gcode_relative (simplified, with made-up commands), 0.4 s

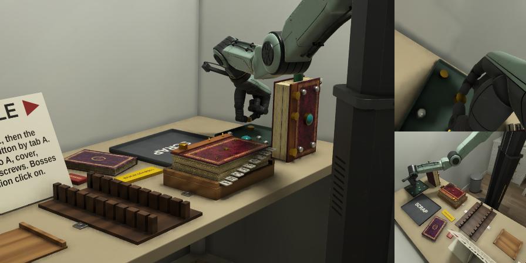R 815 24 50, 0 0 -100, 56 -83 1, 7, tips 22 38 128, 24 73 130, 8 54 76, -14 52 68. Base. Camera -1068 545 535, 95 -18 -26, -18 -98 1

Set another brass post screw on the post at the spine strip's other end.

G91 G1 X-0.2 Y-0.4 Z40.8 A0.0 B0.0 C0.0 S0.0
